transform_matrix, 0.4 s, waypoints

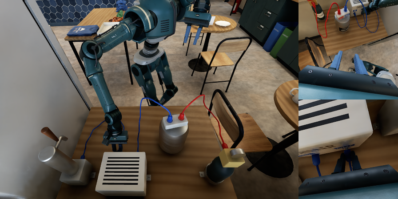R 311 -710 797, 28 -35 -89, -78 -63 1, 18. L 353 -166 1181, 6 -48 -87, -99 -13 0, 36. Base. Camera 618 -795 1487, -44 50 -74, 78 63 -4
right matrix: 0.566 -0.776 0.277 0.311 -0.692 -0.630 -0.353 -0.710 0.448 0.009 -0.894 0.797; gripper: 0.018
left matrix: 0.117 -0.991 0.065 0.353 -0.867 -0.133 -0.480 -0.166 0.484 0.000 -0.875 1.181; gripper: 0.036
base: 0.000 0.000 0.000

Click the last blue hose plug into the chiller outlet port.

right matrix: 0.564 -0.776 0.282 0.318 -0.685 -0.630 -0.366 -0.721 0.462 0.013 -0.887 0.797; gripper: 0.000
left matrix: 0.117 -0.991 0.064 0.353 -0.867 -0.133 -0.479 -0.167 0.484 0.000 -0.875 1.180
